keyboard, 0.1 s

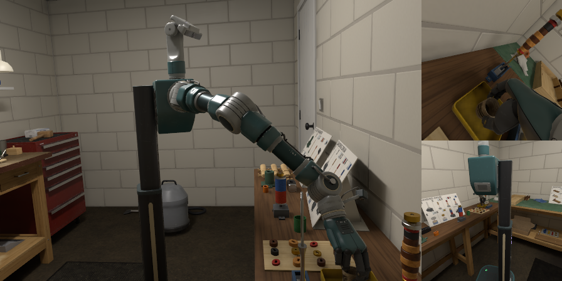R 330 467 781, 1 100 1, 19 1 -98, 37, tips 15 20 124, 24 71 126, 6 72 125, -10 43 56, -22 41 51. Base. Camera 515, -1 14 99, 100 5 0

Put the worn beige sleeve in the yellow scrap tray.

> f1 z2 thumb -1 -1 0 index 0 2 0 middle 0 2 0
